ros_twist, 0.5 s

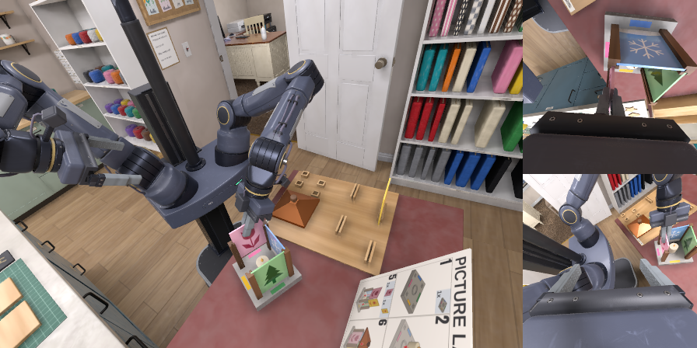R 256 -240 402, -10 74 -66, 94 -15 -31, 110. L 446 -107 159, -11 -47 -88, 97 -23 0, 3. Base. Camera 815 -277 663, -63 45 -63, 69 70 -18

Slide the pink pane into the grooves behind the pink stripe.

right_twist: {linear: {x: 0.000, y: 0.000, z: 0.000}, angular: {x: 0.00, y: 0.00, z: 0.00}}
right_gripper: {position: 0.110}
left_twist: {linear: {x: 0.000, y: -0.001, z: -0.066}, angular: {x: 0.00, y: 0.00, z: 0.00}}
left_gripper: {position: 0.000}
cmd_vel: {linear: {x: 0.000, y: 0.000}, angular: {z: 0.000}}
